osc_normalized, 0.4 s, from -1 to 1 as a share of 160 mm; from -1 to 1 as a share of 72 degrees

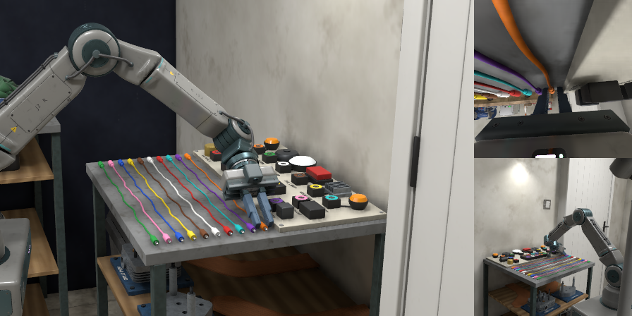R 653 -139 15, 14 -81 -57, 99 17 0, 17. Base. Camera 314 -1588 606, 18 94 -29, 98 -19 2

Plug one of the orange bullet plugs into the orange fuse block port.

[-0.004, 0.005, 0.072, 0.000, 0.000, 0.000, 1.00, 0.000, 0.000, 0.000]
